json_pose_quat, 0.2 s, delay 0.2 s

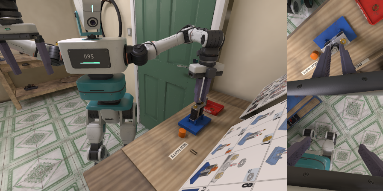R 304 -165 1158, 0 0 -100, 0 -100 0, 128. L 246 532 999, 0 0 -100, -23 97 0, 22. Camera 784 307 1309, -88 -6 -48, -5 100 -2
{"right": {"position": [0.304, -0.165, 1.158], "rotation": [0.002, -1.000, 0.001, 0.001], "gripper": 0.128}, "left": {"position": [0.246, 0.532, 0.999], "rotation": [0.000, -0.117, 0.993, 0.001], "gripper": 0.022}}

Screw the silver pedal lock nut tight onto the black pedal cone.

{"left": {"position": [0.246, 0.532, 1.000], "rotation": [0.001, -0.535, 0.845, -0.002]}}
